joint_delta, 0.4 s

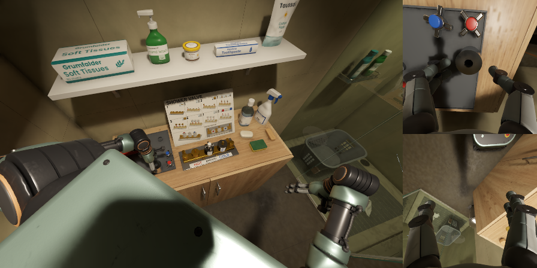R joints 11 4 103 4 -114 -89, 461 -257 1013, 0 0 -100, 0 100 0, 126, tips 0 -75 146, 12 74 147, -12 74 147. L joints -37 57 111 47 -66 69, 265 435 921, 0 0 -100, -65 -76 0, 70, tips 0 44 145, 12 -43 146, -12 -43 146. Torso joints 909. Base. Head 32 54. Camera 114 40 1661, 50 31 -81, 53 -85 0

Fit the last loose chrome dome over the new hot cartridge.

L537420451458481438501t500500500i500499500m500500500 B500500500
